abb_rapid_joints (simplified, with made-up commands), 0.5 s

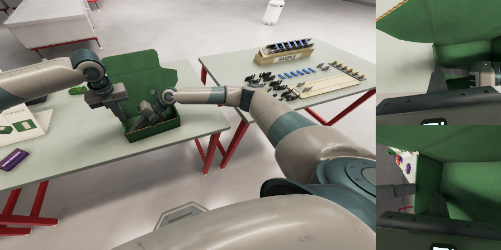R joints 66 26 -84 96 101 -40 48, 571 110 17, -6 81 -58, 5 -58 -81, 0. L joints 89 33 -88 109 83 -91 81, 591 128 97, 11 1 -99, 9 -100 0, 0. Torso joints 656. Base. Camera 122 -25 555, 58 -19 -79, -32 -95 0
T_ROB_R: MoveAbsJ [66.2,26.4,-83.9,95.8,100.9,-40.5,48.0], v10, fine, tool0;
T_ROB_R: g_MoveTo 0.0;
T_ROB_L: MoveAbsJ [88.5,33.0,-87.7,108.8,83.0,-90.6,80.6], v10, fine, tool0;
T_ROB_L: g_MoveTo 0.0;
Set_torso [656.4];
Set_base [0.0,0.0,0.0];

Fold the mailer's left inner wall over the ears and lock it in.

T_ROB_R: MoveAbsJ [66.2,25.9,-84.1,95.1,101.3,-41.1,48.0], v20, fine, tool0;
T_ROB_L: MoveAbsJ [86.6,32.9,-88.9,108.1,81.2,-89.3,80.2], v30, fine, tool0;
Set_torso [653.6];
